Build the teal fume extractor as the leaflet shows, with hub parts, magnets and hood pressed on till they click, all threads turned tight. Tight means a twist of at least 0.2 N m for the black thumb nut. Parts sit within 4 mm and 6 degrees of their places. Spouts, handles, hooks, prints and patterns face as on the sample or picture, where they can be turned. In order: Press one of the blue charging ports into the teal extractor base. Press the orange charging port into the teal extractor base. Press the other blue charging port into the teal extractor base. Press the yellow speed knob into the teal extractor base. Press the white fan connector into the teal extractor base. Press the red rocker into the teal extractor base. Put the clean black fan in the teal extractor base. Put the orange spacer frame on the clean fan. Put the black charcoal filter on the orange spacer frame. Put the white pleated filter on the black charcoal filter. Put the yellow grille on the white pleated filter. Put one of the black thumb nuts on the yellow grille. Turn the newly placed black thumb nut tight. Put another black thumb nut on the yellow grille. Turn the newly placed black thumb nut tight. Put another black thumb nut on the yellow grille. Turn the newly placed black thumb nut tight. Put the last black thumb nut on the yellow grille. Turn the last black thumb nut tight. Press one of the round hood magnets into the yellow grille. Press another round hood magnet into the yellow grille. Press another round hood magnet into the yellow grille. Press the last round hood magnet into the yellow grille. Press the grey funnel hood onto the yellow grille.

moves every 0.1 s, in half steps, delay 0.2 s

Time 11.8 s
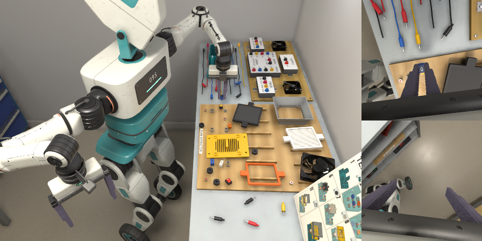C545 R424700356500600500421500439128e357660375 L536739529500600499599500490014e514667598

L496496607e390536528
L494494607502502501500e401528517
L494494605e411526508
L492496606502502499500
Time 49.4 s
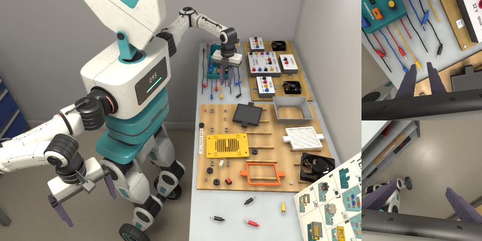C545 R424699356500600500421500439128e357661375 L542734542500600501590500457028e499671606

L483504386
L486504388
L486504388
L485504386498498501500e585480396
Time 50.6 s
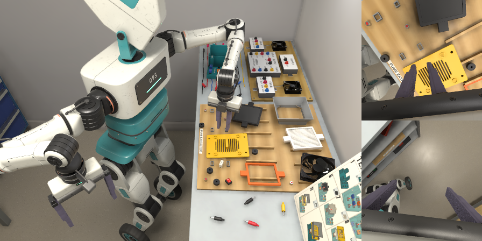C545 R424699356500600500421500439128e357661375 L532737468500600501591501459028e549660544

L486504390498500499500e487496392
Re500500500 L486504396
L487508408
L493514436
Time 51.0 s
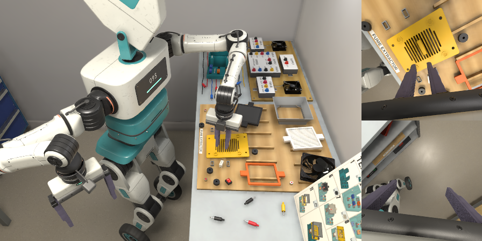C545 R424700356500600500421500439128e357661375 L528738444500600501592501460028e548660518

L499520465
L503512487
hold
hold
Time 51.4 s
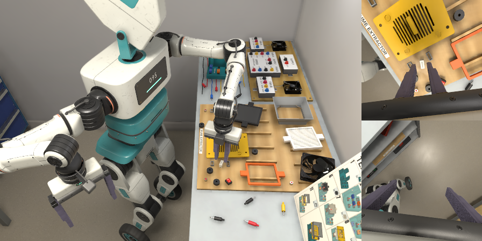C545 R424700356500600500421500439128e357661375 L527741432500600500592500460028e544663504

L501510502
L501520502
L502528501
L502532499
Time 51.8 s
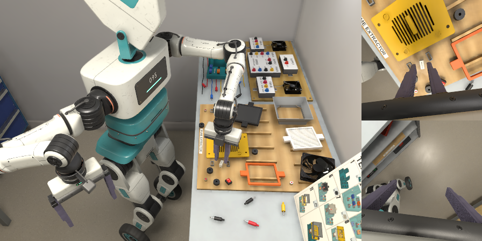C545 R424699356500600500421500439128e357661375 L527743432500600500592500460028e544663504

L500528500
L500518500
L500510500
L500504500
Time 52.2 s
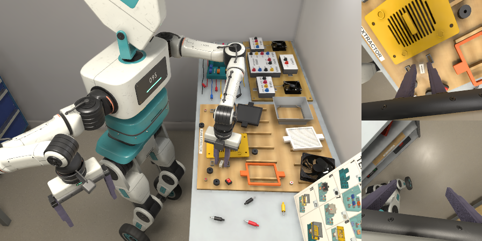C545 R424699356500600500421500439128e357661375 L527749432500600500592500460028e544667504

hold
L500500500500500500472
hold
hold
hold
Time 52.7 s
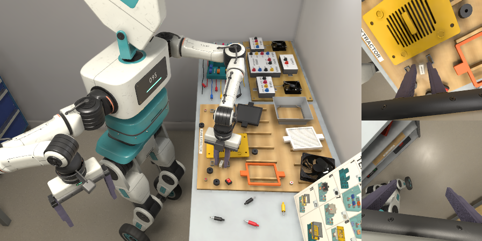C545 R424699356500600500421500439128e357661375 L527749432500600500592500460028e544668504

hold
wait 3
L500486500
L501470504
L503454526500498500500
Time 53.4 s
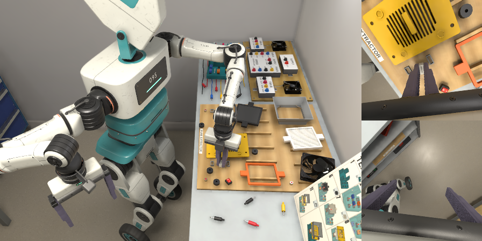C545 R424699356500600500421500439128e357661375 L527749432500600500592500460011e544668504

L505448555500496500500
L506462583500496500500
L506484604502496501500
L507496614502496501500e513488606
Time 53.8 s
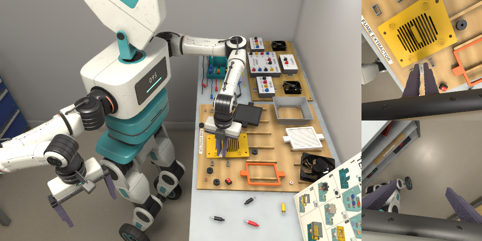C545 R424700356500600500421500439128e357661375 L528739440501600499592499462011e547663510

Re500498500 L509498616502494501500e505490609
L509498614502494501500e498496613
L509498614e488498615
L507500616502496499500e477502618
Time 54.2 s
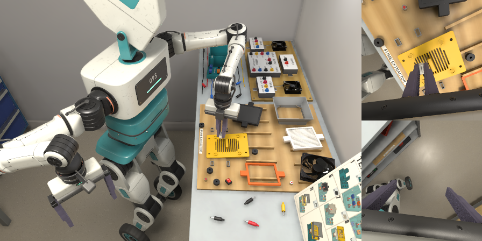C545 R424699356500600500421500439128e357662375 L529738464500600499594500465011e550661534

L509498614502494499500e465502622
L509498614502494501500
L509496614502496501500
L507498614502496499500
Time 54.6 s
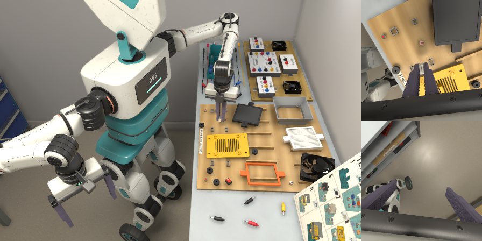C545 R424700356500600500421500439128e357661375 L531738489500600499595499469011e545661560

L507498614502494499500
L509498614
L511498615502496499500
L511498613502494499500
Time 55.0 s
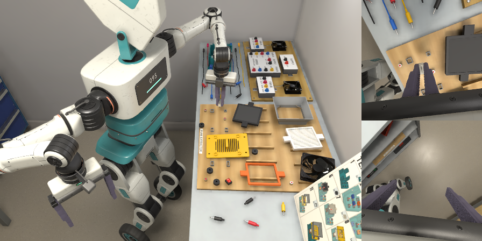C545 R424699356500600500421500439128e357661375 L533737514500600499596500472011e528665587

L509496614502494501500
L509496614502494501500
L509498614502494499500e387526533
L509498616
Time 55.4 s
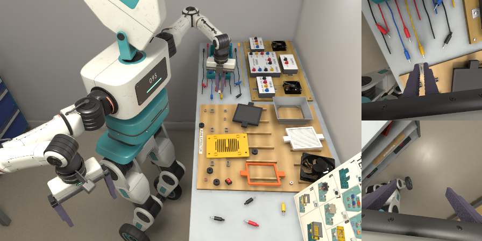C545 R424699356500600500421500439128e357661375 L535736539500600499597500476011e502670604

L509498614502496499500
L509498614502494499500e426512504
L509496614502494499500e436512501
L509496614502496499500e450504499
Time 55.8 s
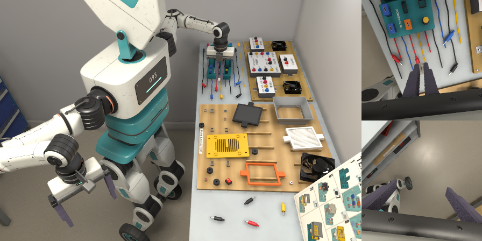C545 R424699356500600500421500439128e357661375 L536736564500600499598500479011e479674610

L508498612502496499500e462502498
L508504606502496499500e472504497
L509510591502496499500e485502498
L506520559
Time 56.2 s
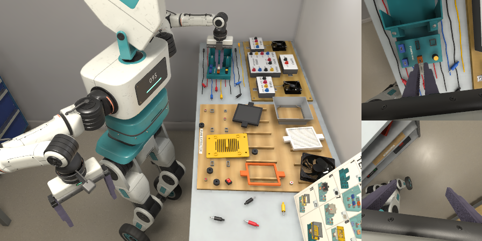C545 R424699356500600500421500439128e357661375 L538735589500600499599500483011e467676610

L504524528
L502516508
hold
hold
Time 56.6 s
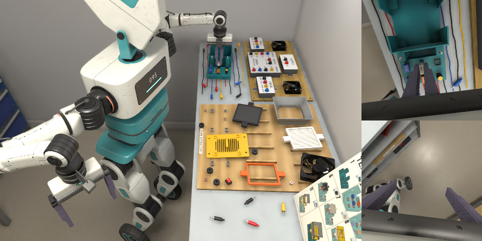C545 R424699356500600500421500439128e357661375 L539739600500600500599500484011e465677609

hold
L502508499500498500500
L503518497
L501520498
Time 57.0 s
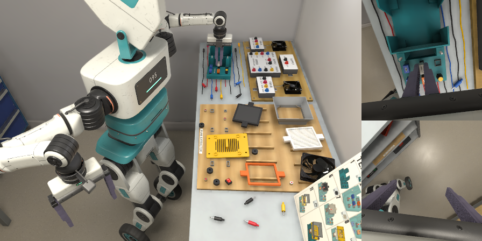C545 R424699356500600500421500439128e357661375 L539740600500600500599500484011e464676609

L499518498
L500522500
L500530500
L500536500
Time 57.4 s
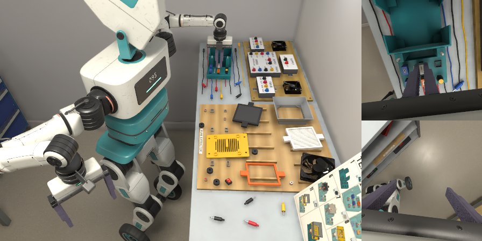C545 R424700356500600500421500439128e357661375 L539743599500600500599500485011e465676609

L500540500
hold
hold
hold
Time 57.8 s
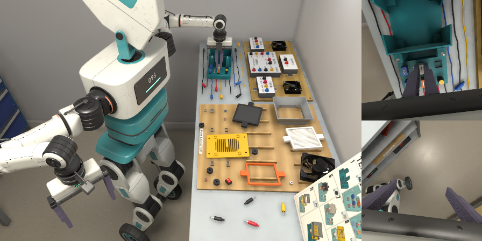C545 R423700356500600501421501439128e357661375 L539744599501600500599499485011e465676609

L500524500e498510499
L500512500
L500504500
L502496499
L502494499
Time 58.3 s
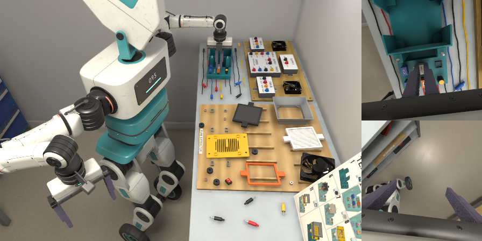C545 R424700356500600500421500439128e357661375 L539744599500600500599500485011e465677609

hold
hold
hold
L500498500500500500511
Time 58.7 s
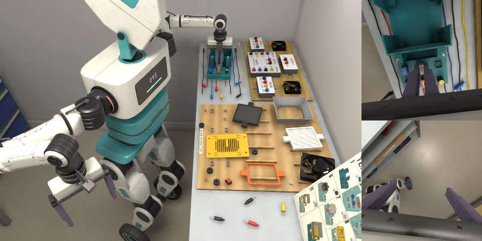C545 R424699356500600500421500439128e357661375 L539744599500600500599500485011e465677609

L500502500
hold
hold
hold
hold
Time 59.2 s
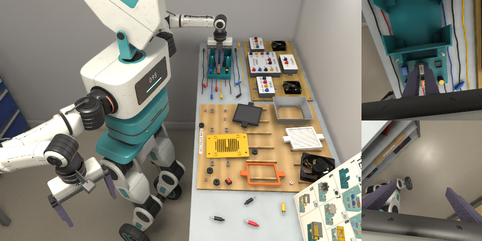C545 R424699356500600500421500439128e357661375 L539744599500600500599500485021e465677609

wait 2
L500488500
L499472496
L499456475500502500500
L498450449500506500516e511500501
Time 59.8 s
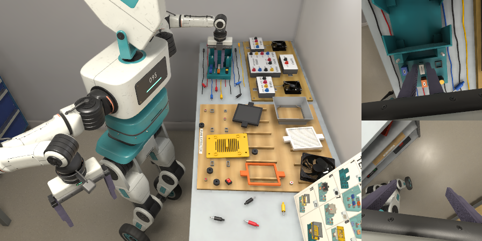C545 R424699356500600500421500439128e357661375 L539743599500600500599500485022e465676609

L497468420500512500500e519506501
L497490399500514500500
L496502389500514500500
L496504387500514500500e556492499
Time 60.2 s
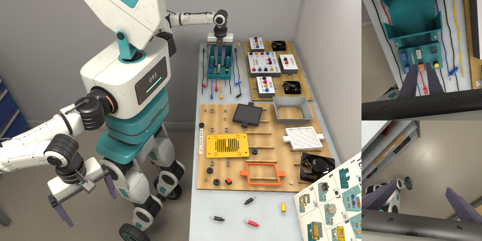C545 R424699356500600500421500439128e357661375 L539734589500600500598500481022e467676610

L494504390499514502500e566494498
L497502391498516501500e575490494
L496502389498516501500e584488489
L496502389498514501500e596484480
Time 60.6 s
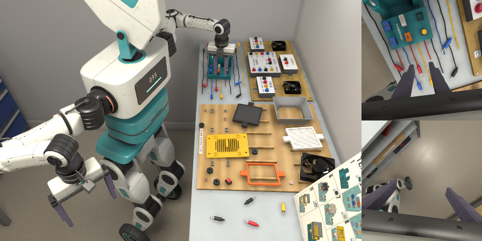C545 R424699356500600500421500439128e357661375 L538734565500600501595500470038e479674610

L496504389498514501500
L496504389498514501500
L496504389498516501500
L496502387498516501500
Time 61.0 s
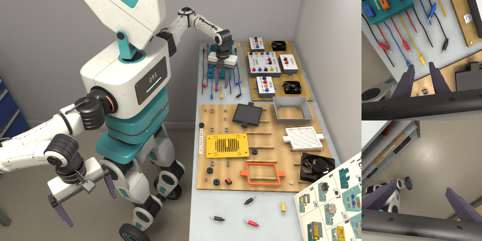C545 R424699356500600500421500439128e357661375 L537735540500600501591500460038e500671605

L496502389498514501500
L496502389498514501500
L496502389498514499500
L496502389498516501500e575480390
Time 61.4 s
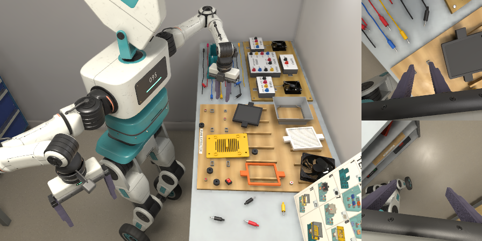C545 R424699356500600500421500439128e357661375 L536736516500600501586501449038e525665590

L496502387498516501500
L496502389498514499500
L494504390498514499500
L496504389498516501500
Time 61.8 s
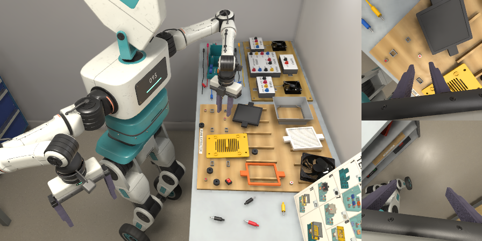C545 R424700356500600500421500439128e357661375 L535736492500600501580501440038e542661565

L496502389498516501500
L496502389498514501500e509494392
L496502389498514499500e501498390
L496502389498516499500e493506392
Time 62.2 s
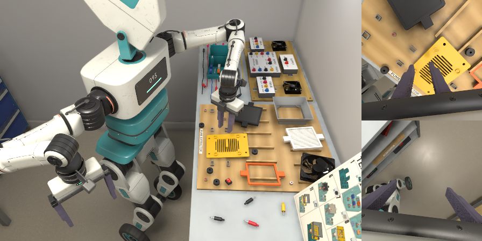C545 R424699356500600500421500439128e357661375 L534737467500600501573501431038e549661540

L497504391498516499500e485510394
L499504390498514499500e477506401
Re500502500 L498502388498514499500
L499502390499516498500
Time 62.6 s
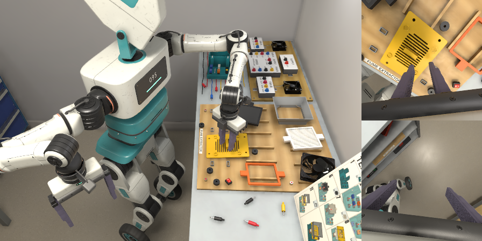C545 R424699356500600500421500439128e357660375 L533738443500600501565501424038e548661516

L498504397498514499500
L498510411498512499500
L502514439498508499500
L504516468498504499500
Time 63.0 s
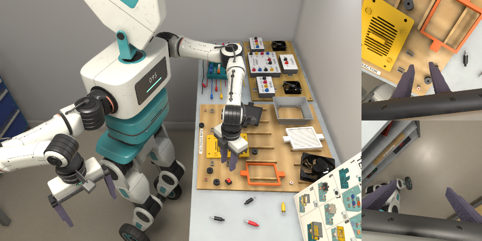C545 R424699356500600500421500439128e357661375 L532739419500600501556501417038e539663493

L503512489
hold
hold
hold
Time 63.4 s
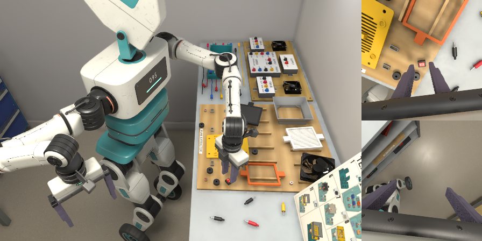C545 R424699356500600500421500439128e357661375 L532741410500600500553500415038e534666485

L502508499
L502518499
L500528500
L500532500500502500500
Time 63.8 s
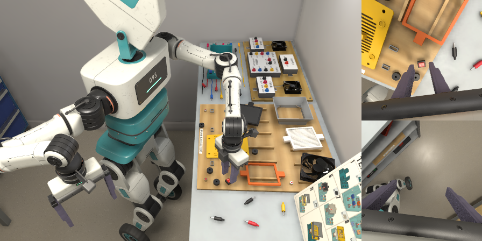C545 R424699356500600500421500439128e357661375 L532742410500600500553500415038e534667485

L500528500
L500518500
L500508500
L500502500
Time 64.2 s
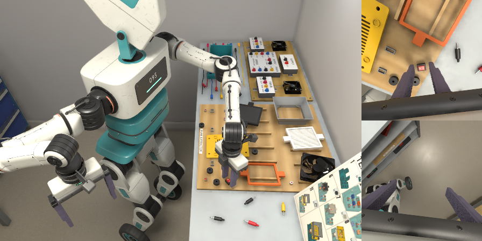C545 R424699356500600500421500439128e357661375 L532748410500600500552500415038e534670485

L500500500500500500462
hold
hold
hold
hold
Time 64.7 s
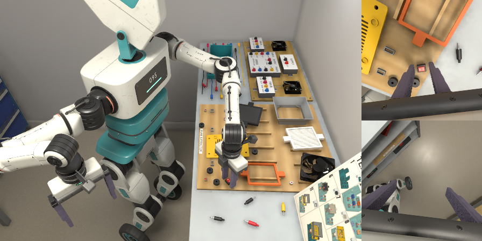C545 R424699356500600500421500439128e357661375 L532749411500600500552500415038e534671485

hold
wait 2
L501488504
L501474510500498500500
L504464536500494500500
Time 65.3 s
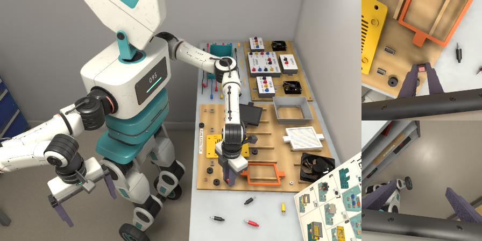C545 R424699356500600500421500439128e357661375 L532749411500600500552500415022e534671485

Re500500500 L506462567501490502500e542468563
L510468590501488502500e548470582
L510476605502486501500e544478594
L509484609502486501500e538482601
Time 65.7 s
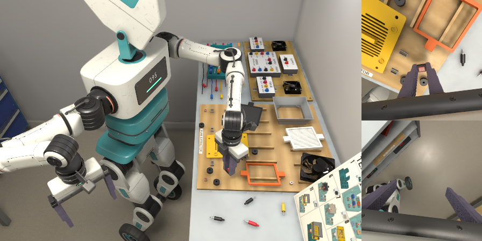C545 R424699356500600500421500439128e357661375 L533741421501600499556499417022e539666493

L509486609502486501500e530486602
L510492611502486501500e522490604
L510494611502484501500e515492606
L510498611502484501500e506494606
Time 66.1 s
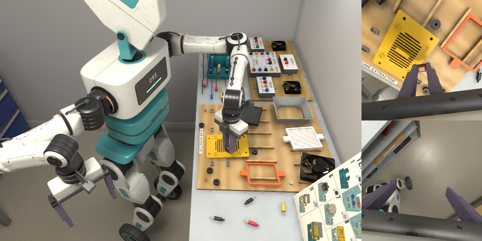C545 R424699356500600500421500439128e357661375 L535738444501600499565499424022e548662515

L511500613502486501500e498494613
L512498613502486501500
L512496611502484501500
L510498611502484499500
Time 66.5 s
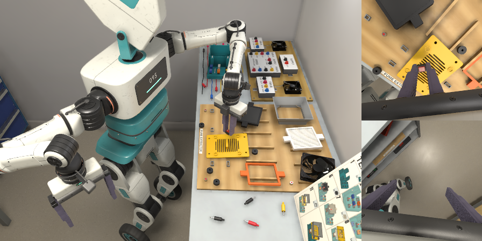C545 R424700356500600500421500439128e357661375 L538737468500600499573499431022e549660539

L510500611500486500500
L511498609502486501500
L511498609502486501500
L511498609502486499500
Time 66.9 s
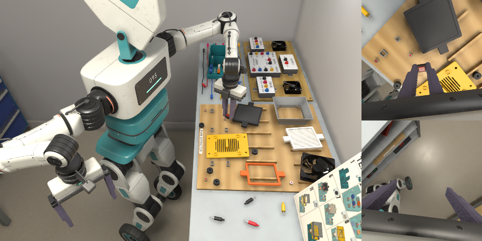C545 R424699356500600500421500439128e357661375 L540737492500600499580499440022e543662565

L512496611502486499500
L509496609502486499500
L509498609502484499500
L511498609502484501500
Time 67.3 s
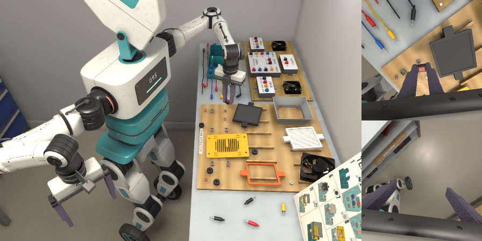C545 R424699356500600500421500439128e357661375 L543736516500600499586500449022e527665587

L511498609501486502500
L511498609500486500500e406520543
L511496609502484499500e414522534
L509498609502486499500e421522524
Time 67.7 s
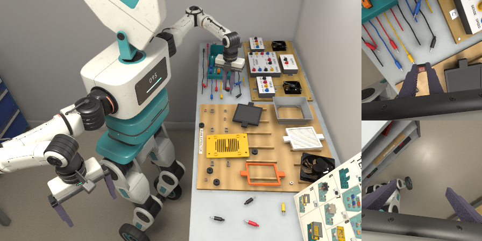C545 R424699356500600500421500439128e357661375 L545735540500600499591500459022e507669602

L509498609502486499500e426520518
L511496609502486499500
L511496609502484499500
L511498609502484499500
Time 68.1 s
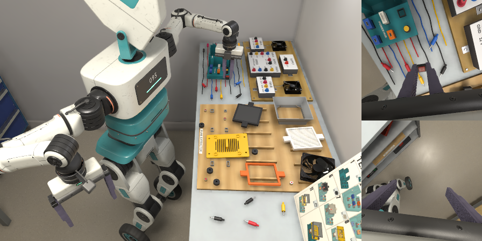C545 R424699356500600500421500439128e357661375 L547735564500600499595500470022e488674608

L511500607502486499500e468506503
L511506599502488499500e478506502
L509512587502488499500e484506500
L507520554
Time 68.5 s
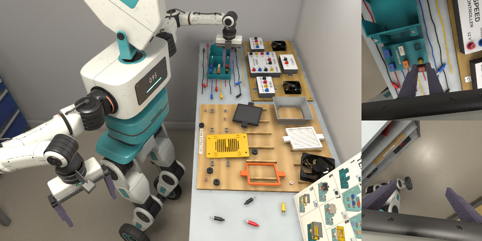C545 R424700356500600500421500439128e357661375 L549735588500600499598500480022e478675610

L504526522
L499518504
hold
L500500500500498500500
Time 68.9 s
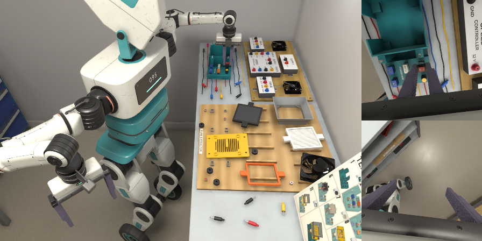C545 R424699356500600500421500439128e357661375 L550739598500600500599500484022e477675610

hold
hold
L501510498490500501500
L501518496480500503500
